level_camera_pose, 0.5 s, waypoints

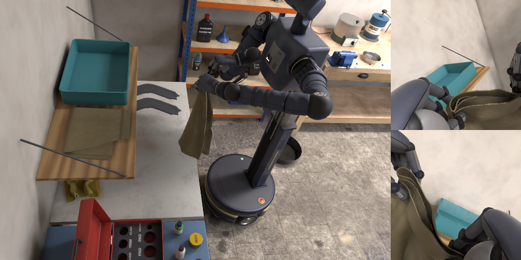R 195 905 1199, -51 83 -21, -86 -52 2, 0, tips 17 35 125, 22 50 126, 4 48 126, -12 47 122, -27 49 109. L 156 880 1076, -12 86 49, 75 40 -52, 0, tips 24 -55 118, 20 -71 125, 5 -41 122, -12 -55 122, -27 -87 110. Base. Camera 2204, 10 73 68, 99 -13 0
R549726550449583479414448502000t500500500i500500500m500500500r500500500l500500500 L539720519488586549575540448000t500500500i500500500m500500500r500500500l500500500 B500500500

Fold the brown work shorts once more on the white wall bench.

R539729560449583479415448503000t500520493i498487495m500494497r500501500 L527725529489588547575538446000t496485491i500512497m501505497r500499500 B500500501
